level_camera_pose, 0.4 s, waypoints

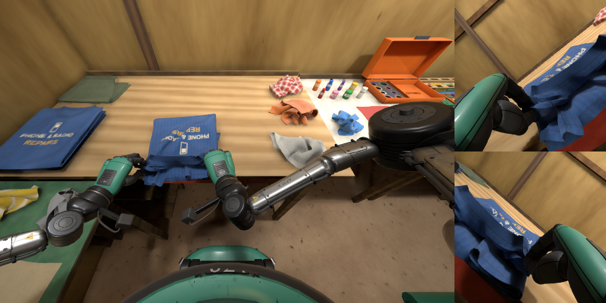R -55 422 270, -19 82 54, -28 -57 77, 0, tips 18 49 121, 16 61 126, 4 52 123, -12 51 122, -27 53 109. L -272 423 256, 9 80 59, -12 60 -79, 0, tips 15 -43 122, 16 -58 126, 4 -57 126, -12 -50 121, -27 -52 109. Base. Head 0 46. Camera 1292, 0 79 61, 100 0 0
R486605317481582554472443577000t500500500i500500500m500500500r500500500l500500500 L432606314509580559488560421000t500500500i500500500m500500500r500500500l500500500 B500500500 E500500

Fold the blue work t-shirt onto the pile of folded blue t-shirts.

R487606318478575562475434571000t501522487i504478491m501497498r500501500l500501500 L431607314510575566489567426000t504473485i504522491m501510495 E500499
